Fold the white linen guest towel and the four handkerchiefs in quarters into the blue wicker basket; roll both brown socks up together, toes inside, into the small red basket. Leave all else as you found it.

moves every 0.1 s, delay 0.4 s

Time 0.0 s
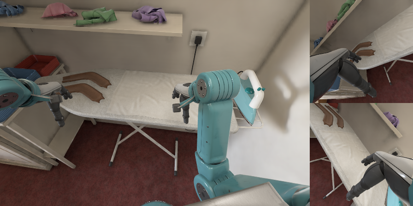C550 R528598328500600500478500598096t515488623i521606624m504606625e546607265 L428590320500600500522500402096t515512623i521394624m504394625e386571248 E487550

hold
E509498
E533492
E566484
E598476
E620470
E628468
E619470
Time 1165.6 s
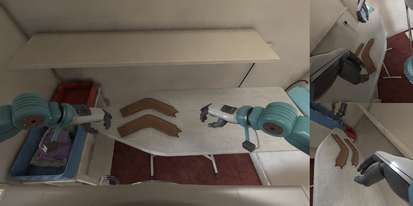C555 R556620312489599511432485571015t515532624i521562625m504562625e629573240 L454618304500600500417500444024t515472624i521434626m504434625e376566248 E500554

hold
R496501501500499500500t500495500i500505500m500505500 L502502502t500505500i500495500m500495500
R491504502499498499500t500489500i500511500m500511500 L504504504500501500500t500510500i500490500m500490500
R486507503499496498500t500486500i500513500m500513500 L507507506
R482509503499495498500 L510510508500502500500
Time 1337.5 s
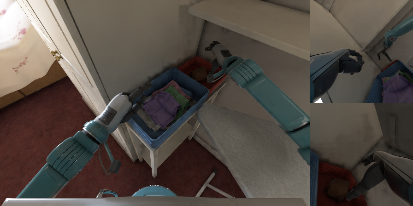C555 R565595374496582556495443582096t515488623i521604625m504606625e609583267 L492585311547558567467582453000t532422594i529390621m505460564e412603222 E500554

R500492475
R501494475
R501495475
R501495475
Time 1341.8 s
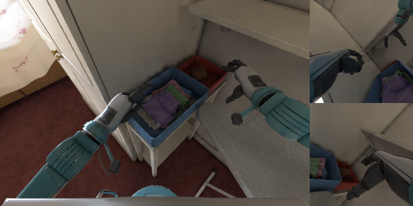C555 R567586331496583556495444582096t515488623i521604625m504606625e629573241 L492585311547558567467582453000t532422594i529390621m505460564e412603222 E500554

B487500500
B486500500
B485500499
B484500499
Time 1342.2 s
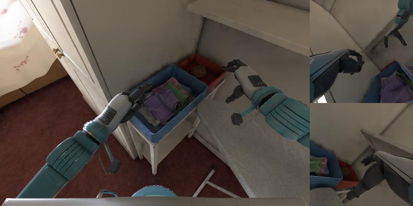C555 R567586331496583556495444582096t515488623i521604625m504606625e629573241 L492585311547558567467582453000t532422594i529390621m505460564e412603222 E500554

B484500500
B484500500
B485500500
B485500500
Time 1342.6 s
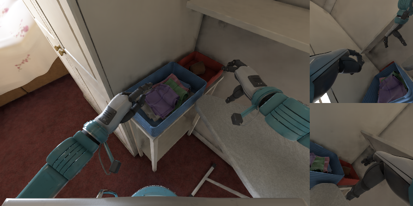C555 R567586331496583556495444582096t515488623i521604625m504606625e629573240 L492585311547558567467582453000t532422594i529390621m505460564e412603222 E500554

B485500500
B485500500
B485500500
B486500500
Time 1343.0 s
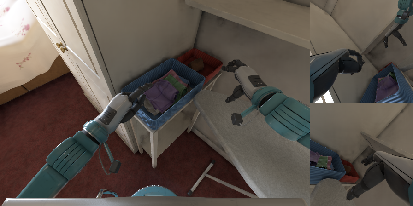C555 R567586331496583556495444582096t515488623i521604625m504606625e629573241 L492585311547558567467582453000t532422594i529390621m505460564e412603222 E500554

B488500500
B489500500
B490500499
B491500499
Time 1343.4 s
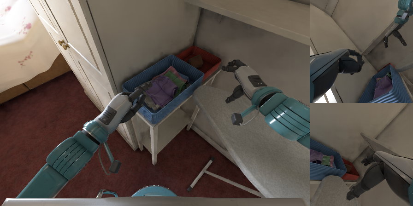C555 R567586331496583556495444582096t515488623i521604625m504606625e629573240 L492585311547558567467582453000t532422594i529390621m505460564e412603222 E500554

B493500500
B494500500
B496500500
hold
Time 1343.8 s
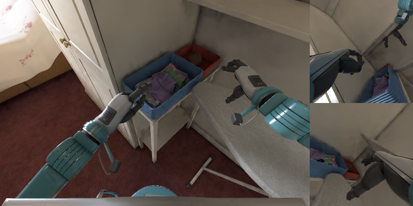C555 R567586331496583556495444582096t515488623i521604625m504606625e629573240 L492585311546558567467582453000t532422594i529390621m505460564e412603222 E500554

hold
hold
hold
Lt500503504i499500500m500501501
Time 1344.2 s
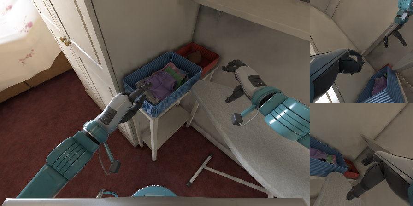C555 R567586331496583556495444582096t515488623i521604625m504606625e629573240 L492585311546558567467582453000t532422594i529390621m505460564e412603222 E500554

Lt499521520i497501501m500504514
Lt493547531i494503503m500484546
Lt488571527i494504503m499456558
Lt487567513i495504502m499434544
